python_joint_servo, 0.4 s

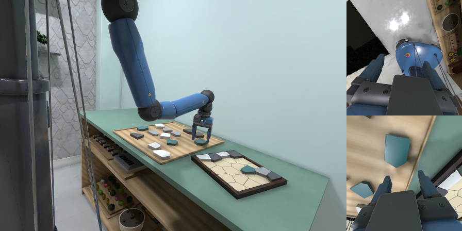R joints 59 16 91 0 -107 -34, 313 -600 814, -1 0 -100, -42 -91 0, 67. L joints 2 -17 127 0 -111 -2, 321 225 817, 0 0 -100, 0 -100 0, 94. Torso joints 657. Base. Camera -563 -367 1133, 97 -8 -23, -6 -99 11
right.servo_j([1.023, 0.277, 1.584, -0.007, -1.864, -0.592])
right.gripper.move(0.067)
left.servo_j([0.039, -0.292, 2.224, -0.001, -1.932, -0.039])
left.gripper.move(0.094)
torso.move(0.657)
base.move(0.000, 0.000, 0.000)

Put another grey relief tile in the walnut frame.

right.servo_j([0.760, 0.311, 1.533, -0.001, -1.847, 0.165])
